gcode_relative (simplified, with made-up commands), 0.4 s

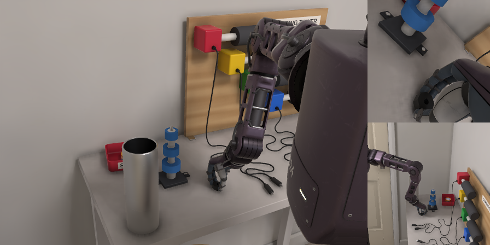R 182 -481 18, 0 0 -100, 52 -85 0, 22, tips 13 23 104, 20 56 106, 5 57 105, -8 34 53, -17 33 48. Base. Camera 255 379 642, 3 -89 -45, -100 -4 2

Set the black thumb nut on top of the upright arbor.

G91 G1 X-0.1 Y0.2 Z6.1 A0.0 B0.0 C0.0 S6.4
M100 (thumb) 0.1 1.1 -0.1
M100 (ring) 0.1 -0.1 -2.5
M100 (little) -0.5 0.6 -2.2
